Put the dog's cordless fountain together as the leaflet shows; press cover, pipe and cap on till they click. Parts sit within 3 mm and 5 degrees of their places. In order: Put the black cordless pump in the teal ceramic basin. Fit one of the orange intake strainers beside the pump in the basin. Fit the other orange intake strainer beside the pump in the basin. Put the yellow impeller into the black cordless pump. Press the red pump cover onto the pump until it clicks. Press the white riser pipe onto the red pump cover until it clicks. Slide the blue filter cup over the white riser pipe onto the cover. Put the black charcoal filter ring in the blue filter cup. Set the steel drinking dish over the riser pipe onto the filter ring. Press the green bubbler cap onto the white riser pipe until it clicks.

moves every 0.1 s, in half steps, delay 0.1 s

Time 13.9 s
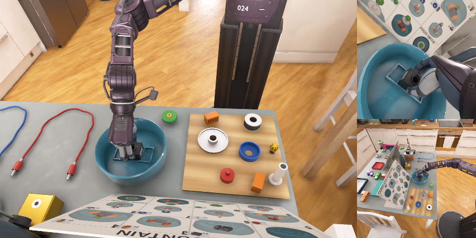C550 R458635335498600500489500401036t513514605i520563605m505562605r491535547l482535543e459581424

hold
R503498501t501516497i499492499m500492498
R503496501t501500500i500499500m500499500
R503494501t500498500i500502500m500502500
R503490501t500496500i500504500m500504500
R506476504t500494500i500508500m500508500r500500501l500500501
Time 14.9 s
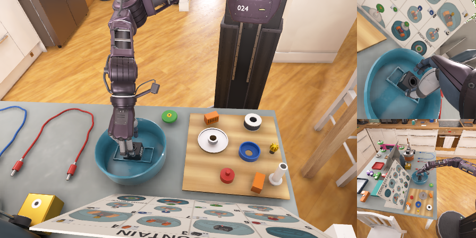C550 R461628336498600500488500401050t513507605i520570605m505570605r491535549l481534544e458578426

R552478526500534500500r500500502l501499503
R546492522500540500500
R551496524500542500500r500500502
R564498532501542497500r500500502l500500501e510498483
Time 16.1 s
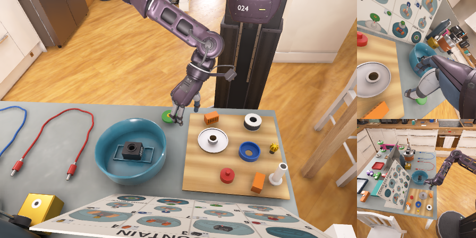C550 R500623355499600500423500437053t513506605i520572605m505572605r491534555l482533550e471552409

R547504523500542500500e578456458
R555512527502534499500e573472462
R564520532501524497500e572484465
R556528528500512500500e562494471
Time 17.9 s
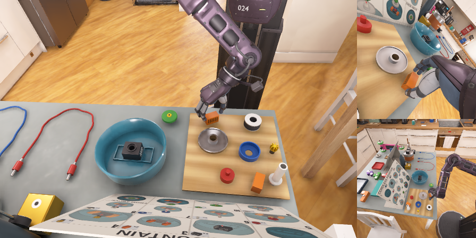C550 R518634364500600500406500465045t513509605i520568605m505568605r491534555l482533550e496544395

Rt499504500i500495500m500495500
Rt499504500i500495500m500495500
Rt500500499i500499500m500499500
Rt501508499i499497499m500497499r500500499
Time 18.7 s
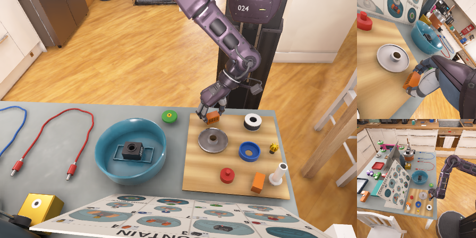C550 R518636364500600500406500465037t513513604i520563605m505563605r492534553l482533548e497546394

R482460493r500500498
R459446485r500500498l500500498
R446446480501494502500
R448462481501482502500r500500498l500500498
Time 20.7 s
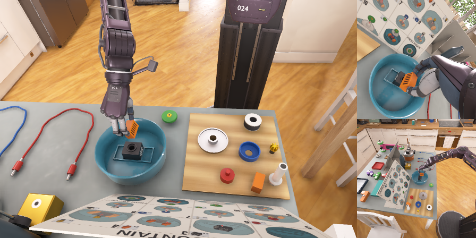C550 R458615340500600501481501402035t513514604i520563606m505561605r492535547l482534543e456553428

R442522477
R463530485
R486526493
hold
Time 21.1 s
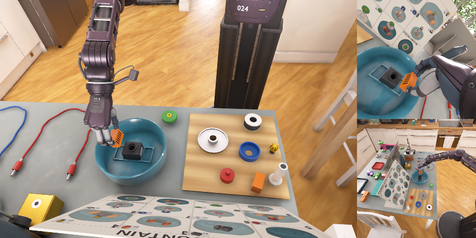C550 R448620336500600500487500401035t513514605i520563606m505561605r492535547l482535543e457559424

R501502502
hold
R503498501500498500500
hold
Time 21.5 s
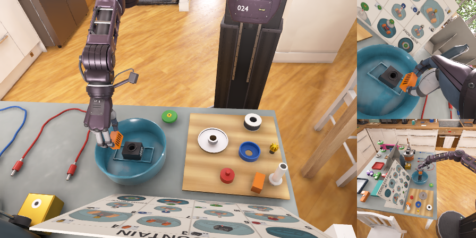C550 R448621336499600500487500401035t513514605i520563606m505561605r492535547l482535543e458561424

hold
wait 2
Rt501518497r499501500
hold
hold
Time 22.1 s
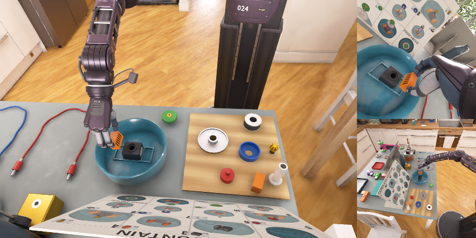C550 R448621336500600500488500401035t513514605i520563606m505561605r491536547l482535543e458561424

hold
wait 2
R503500503498500505500
R505502502498500510500
R506504504494500518500
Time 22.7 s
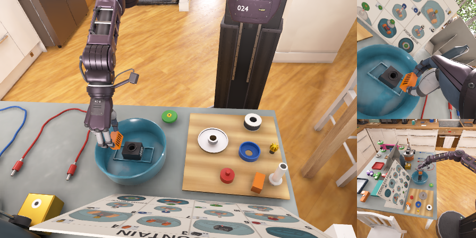C550 R448621336498600500488499401035t513514605i520563606m505561605r491536547l482535543e458561424

R508504503491500524500
R509506505489498526500
R511508504489498526500
R508512503492500523500
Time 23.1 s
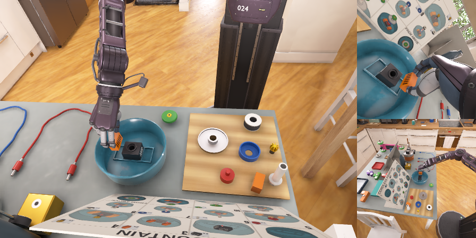C550 R448622337482598494489492401035t513514605i520563606m505561605r491536547l482535543e457558425

R507512501496500515500t500519496i499489498m500489497
R505518502
R503524503499500503500
R503526501t503517496i499486497m500493498
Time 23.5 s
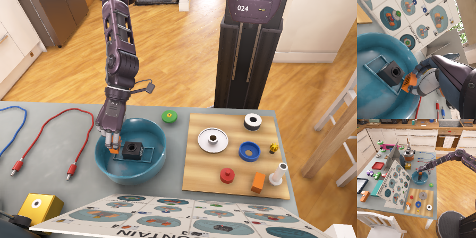C550 R449626337474596491490488401026t511519604i520562606m505554604r491536547l482535543e457559425

R503524501t504515497i498483496
R503514501
hold
Rt505515497i498482496m500499500
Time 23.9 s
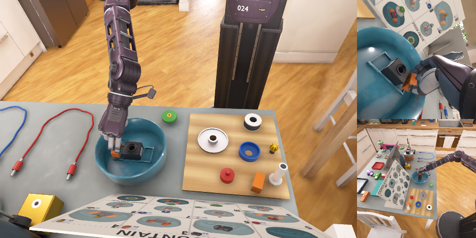C550 R449630337473596491490488401023t511520604i520563606m505550602r491536547l482535543e457562425

hold
hold
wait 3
Rt506515496
hold
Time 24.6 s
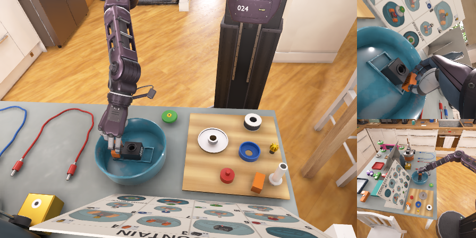C550 R449630337473596491490488401023t511520604i521563606m505549602r491536547l482535543e457562425

hold
Rt502508498i499490498
Rt499500500i500499500
Rt499498500i500502500m500502500
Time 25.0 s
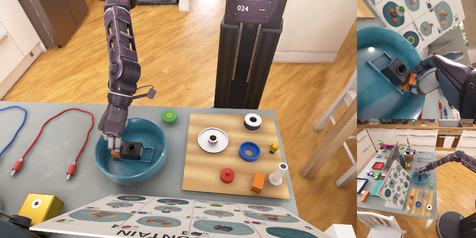C550 R449630337473596491490488401023t513520604i521563606m505549602r491536547l482535543e457562425

Rt499496500i500504500m500505500
Rt500494500i499505499m500511501r500500501l500500501
Rt500497500i499501499m500511502r501497503l501499504
Ri499498499m500508502r500498505l500499503
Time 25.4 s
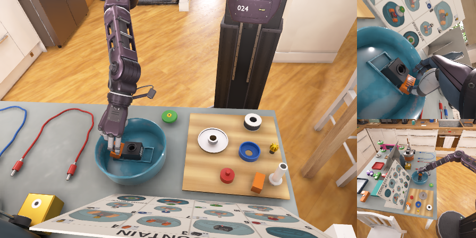C550 R449630337473596491490488401032t512516604i521567606m505554603r491536547l481535543e457562425

Ri500497500m500505502r500499503l501498503
R503496501t500495500i500503500m500508501r500500502l500499503
Rr500500502l501499503
R503494501t500491500i500508500m500509500l500500502
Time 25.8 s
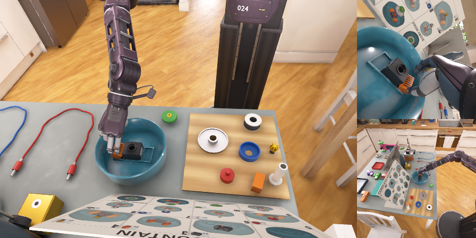C550 R449630337473596491490488401038t512514605i520566606m505564605r492534551l482533547e457562425

R503494501r500500502
R503494501r500500502l500500501
Rm500502500
hold
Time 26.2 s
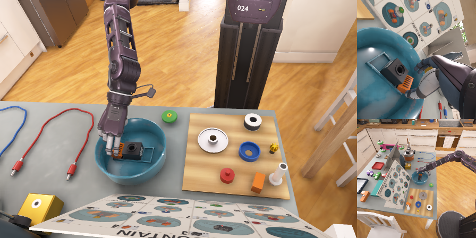C550 R449629337473596491490488401055t512505605i520573606m505573605r492534554l482533549e457562425

Rr500500501
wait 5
R501498502502500495500t501503500m500498500
R498500501503500488500t501509500i500497500m500495500r500500499l501501499
R494500501506500478500t500504500i500499500m500498500r500501500l501500500
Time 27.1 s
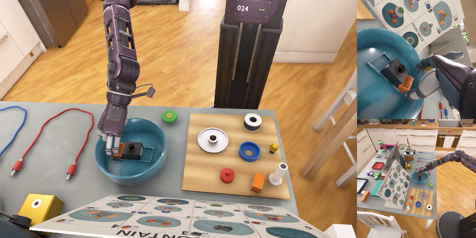C550 R449629337476597492489489401054t512506605i520573606m505573605r492534555l482532550e457562425

R492502501507500471500t500498500m500501500r500500501
R489500500507500466500r500500501l500500501
R489500500507500466500
R494500501505500472500
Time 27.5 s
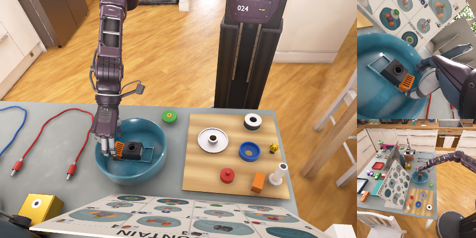C550 R447630337495600497488496401052t513507605i520572606m505572605r492534556l482533550e457563424

R498502501505498481500
R501500502502498490500
hold
hold
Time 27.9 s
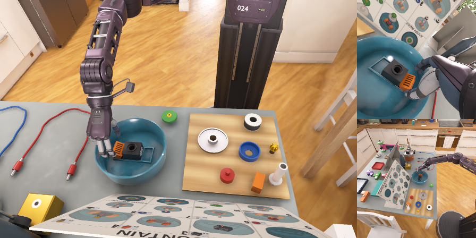C550 R447630337507600499488500401053t513506605i520572606m505572605r492534556l482533550e458567423

hold
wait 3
R503506501
R503516501500502500500
R503522501
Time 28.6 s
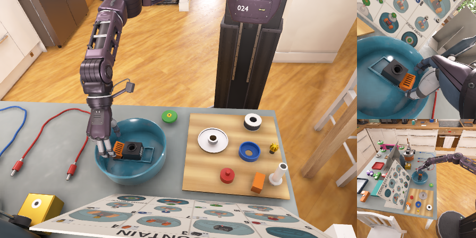C550 R446631337507600499488500401053t513506605i520572606m505572605r492534556l482533550e458568423

R501524502500502500500
R501520502
R502516504
R503508503
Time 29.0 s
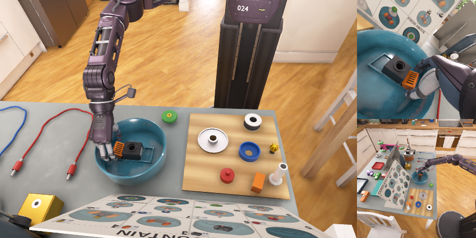C550 R446636337507600499487500401053t513506605i520572606m505572605r492534556l482533550e459571422

hold
hold
Rt500505500i500496500m500495500
hold
Rt500505500i500496500m500495500
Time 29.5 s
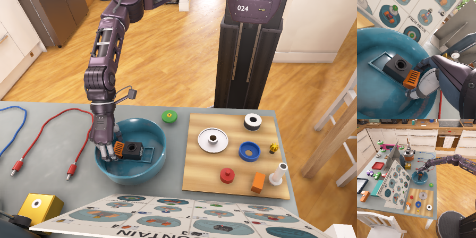C550 R446636337507600499487500401049t513508605i520570606m505570605r492534556l482533550e459571422

Rt500504500i500496500m500495500
Rt500504500i500495500m500495500
Rt500504500i500495500m500495500
Rt500501500i500497500m500501500
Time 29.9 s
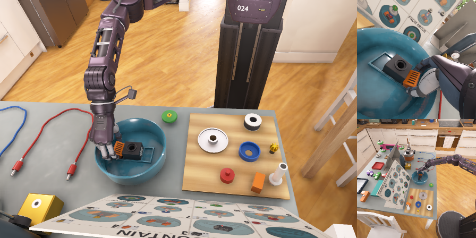C550 R446636337507600499487500401039t513513605i520565606m505565606r492534556l482533550e459571422

Rt500507499i499496499m500496499r500500499l500500499
Rt501515497i499492498m500492497r500500497l500500498
Rt502521495i499489498m500489497
Rl501500498
Rt502521495i499488498m500489497r500500498l501501498
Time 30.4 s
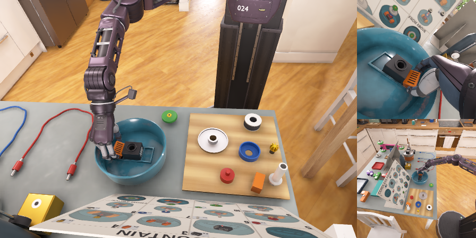C550 R446636337507600499487500401037t513515604i520564605m505564605r492534554l482533549e459571422

Rr500500498
Rt501520495r500500498l500500498
hold
Rr500500498l500500498
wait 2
R503494501501500506500r500501498l500501498
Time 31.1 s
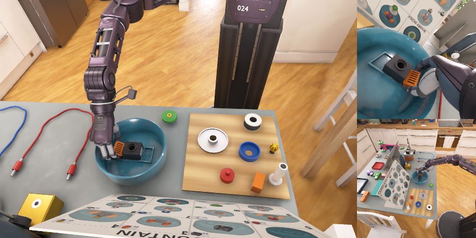C550 R446636337507600499487500401036t513515604i520564605m506564605r492534550l482534545e459571422

R504492500501500513500
R505490502502500521500
R507492501503500527500
R507494501505500533500r500501499l500501500
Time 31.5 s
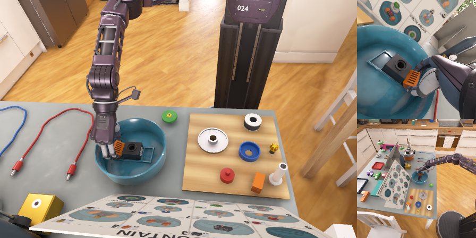C550 R446635337497600500487500401036t513515604i520564605m506564605r492535548l482535543e459568422

R509496501506500534500e508478488
R509498501504500535500e506492489
R509498501504502535500e507498491
R509500501504500535500
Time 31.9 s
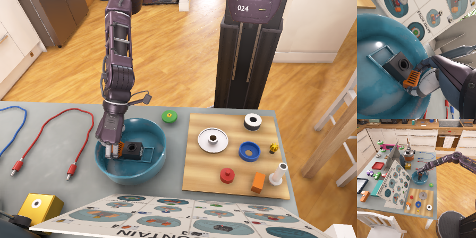C550 R447635337477597503487500401036t513515604i520564605m506564605r492535547l482535543e460564420

R511500500505500537500
R511502500505500537500
R511500500504500535500
R510502502503500533500
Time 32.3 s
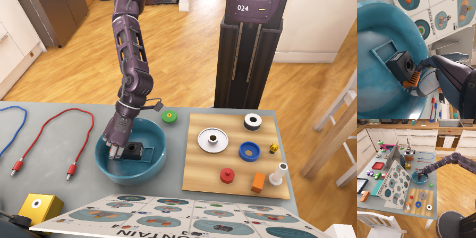C550 R448635337452587506487500401036t513515604i520564605m506564605r492535547l482535543e463564416

R509502501504500531500
R509504501504500529500
R509502501503500527500e511528489
R509502501504500524500e508528494
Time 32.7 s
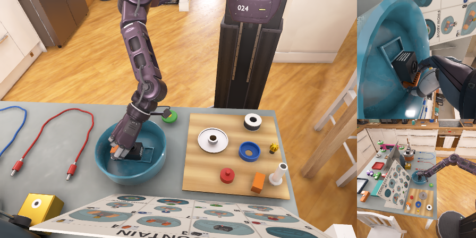C550 R448635337435575508487500401036t513515604i520564605m506564605r492535547l482535543e466565412

R507504501503500523500e511524491
R507504501502500519500
R507504501503500516500
R504506500502500510500
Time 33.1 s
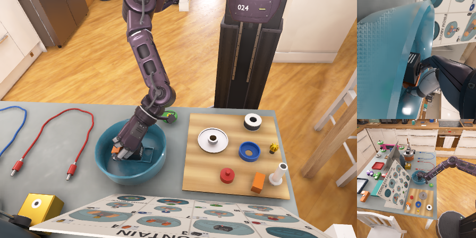C550 R449636337425565510487499401036t513515604i520564605m506564605r492535547l482535543e468570411

R504506500501500506500
R503502503500500504500t502521495i499489498m499489497r499501500
R503500503
R503500501
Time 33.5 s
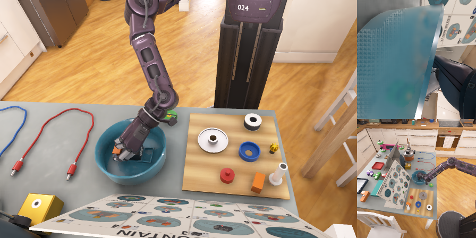C550 R449637337422561510487500401036t513515604i520564605m505564605r491536547l482535543e470571409

hold
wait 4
Rt501511498i500494499m500494499
R503498501t500501500i500499500m500499500
Rt500498500i500502500m500502500
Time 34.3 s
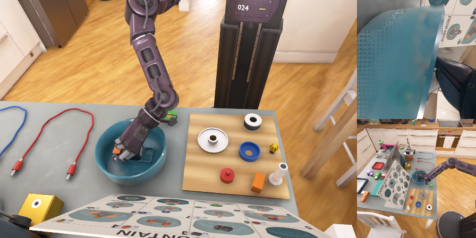C550 R449637337422561510487500401037t513514604i520564605m505564605r491536547l482535543e470571409

Rt500496500i500504500m500504500
Ri500504500m500504500
Rt500497500
Rt500499500i500501500m500501500r500500503l500500502
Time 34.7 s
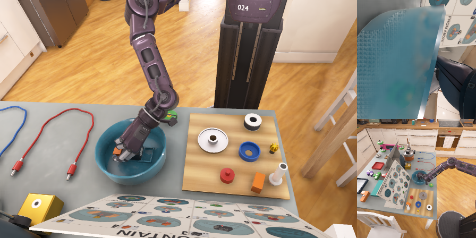C550 R449637337422561510487500401044t513511604i520568605m505568605r491536547l482535543e470571409

Rr500498505l501498504
R503496501t500496500i500504500m500504500r500499503l501498505
Rr500499504
R503492501498500496500t500497500r500499504
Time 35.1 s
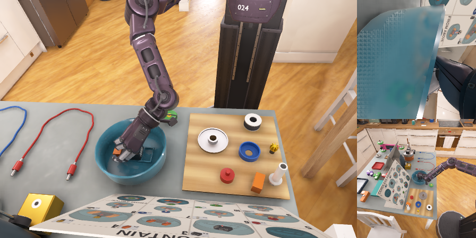C550 R449637337422561510487500401048t513509604i520570605m505570605r491535551l482534547e470571409

R501488502499500492500l500500501
R501480502497500484500l500500501
R499472503498500475500
R501468502497500467500
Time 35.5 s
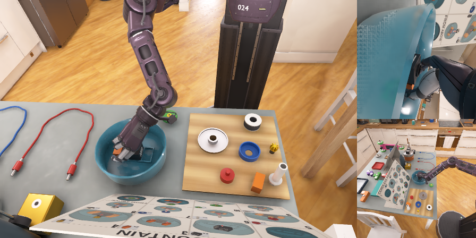C550 R449635337425566510487500401054t513506604i520573605m505573605r491534555l482533549e468570411

R501468502494500461500l500500501
R502472504493500459500
R502476504493500459500
R503480503495500459500l500499500
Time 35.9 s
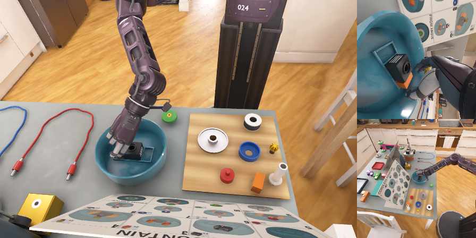C550 R450630337444582507487500401054t513506604i520573605m505573605r491534555l482533550e463565417

R503482503495500459500
R504480505493500459500
R502480506493500459500
R502484506494500461500
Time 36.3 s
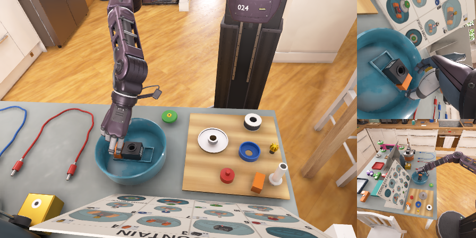C550 R451627337469595504487500401054t513506604i520573605m505573605r491534555l482533550e459564422

R502486504495500463500e488500514
R503486503497500468500
R503488503497500477500
R503492503498500486500
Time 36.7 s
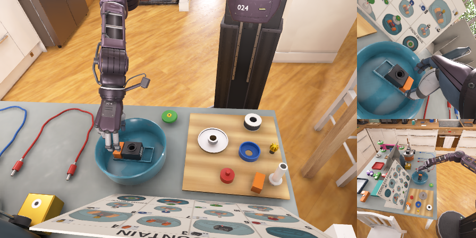C550 R452624338494600501487500401054t513506604i520573605m505573605r491534555l482532550e457564425

hold
hold
hold
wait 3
R514488498
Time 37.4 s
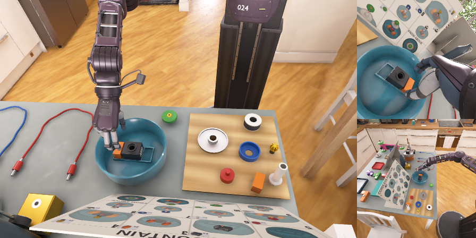C550 R452623338500600500487500401054t513506604i520573605m505573605r491534555l482532550e456564426

R528480495i500499500
R556480485500502500500
R583488475500506500500
R604494469500510500500e529482457
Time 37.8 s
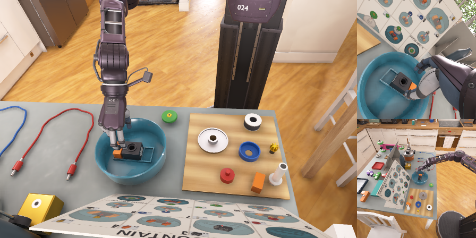C550 R459620336500600500486500401053t513506604i520572605m505573605r491534555l482532550e457563425

R610502468501514502500
R614506466501514502500
R612508467500512500500
R612508467499510498500
